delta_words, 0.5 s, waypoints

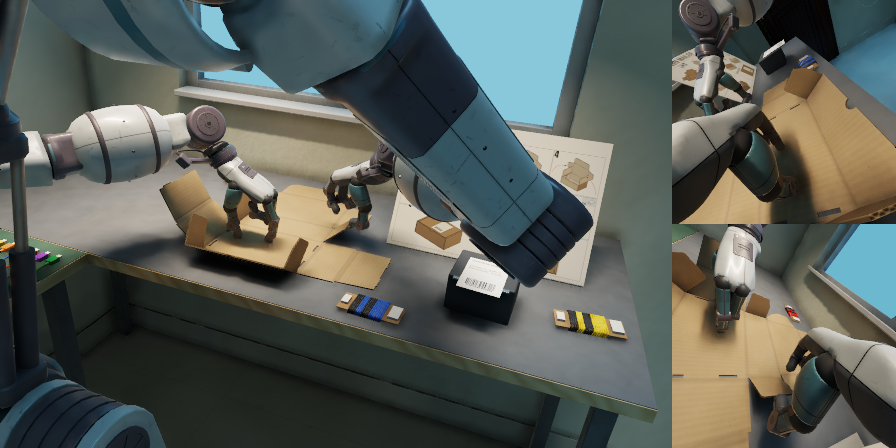R 49 529 1095, -6 99 8, -61 -10 79, 28, tips 26 24 133, 25 91 135, 8 54 93. L -155 552 1050, 0 100 1, -98 0 20, 32, tips 22 -22 153, 22 -94 154, 9 -55 82. Base. Camera 575, 2 44 90, 100 -5 0

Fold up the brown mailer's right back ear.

R left 57 up 6 away 21 tipaway 0 close 6t502506498i500500500m500500500 L left 3 down 20 near 2 tipnear 1 close 15t500495499i500503500m500500502 B500500500
